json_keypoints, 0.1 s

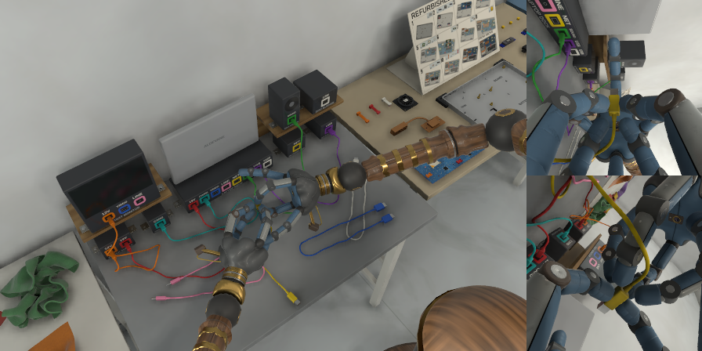R 694 197 154, 29 96 -2, 0 2 100, 9, tips 0 -14 162, 116 0 177, 0 15 162, -116 0 177. L 670 209 155, 66 -75 -2, 53 44 72, 25, tips 0 22 179, 22 0 179, 1 -22 179, -22 0 179. Base. Camera 87 520 1184, 52 -31 -80, -56 -83 -5
{"right": {"points": [658.3, 82.6, 156.1, 693.7, 197.0, 139.7, 693.7, 197.5, 168.6], "thumb": [0.0, -13.6, 162.0], "index": [115.8, 0.2, 176.7], "middle": [0.5, 14.9, 162.2], "ring": [-115.9, -0.2, 177.3]}, "left": {"points": [591.3, 299.9, 157.6, 681.8, 219.3, 171.6, 658.1, 199.5, 139.1], "thumb": [0.0, 22.1, 178.6], "index": [21.9, 0.3, 178.6], "middle": [0.7, -22.4, 178.5], "ring": [-21.7, -0.1, 178.5]}, "base": [0.0, 0.0, 0.000]}

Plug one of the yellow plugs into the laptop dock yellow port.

{"right": {"points": [657.9, 82.5, 156.5, 693.3, 197.0, 144.5, 693.3, 197.3, 164.5], "thumb": [0.0, -3.7, 154.3], "index": [116.2, 0.2, 176.5], "middle": [0.2, -1.3, 149.9], "ring": [-115.8, -0.2, 177.4]}, "left": {"points": [592.6, 301.4, 156.6, 680.7, 218.6, 169.2, 659.5, 201.0, 141.8], "thumb": [0.0, 17.1, 178.6], "index": [16.9, 0.3, 178.6], "middle": [0.1, -17.4, 178.5], "ring": [-16.7, -0.1, 178.5]}, "base": [0.1, 0.0, 0.000]}
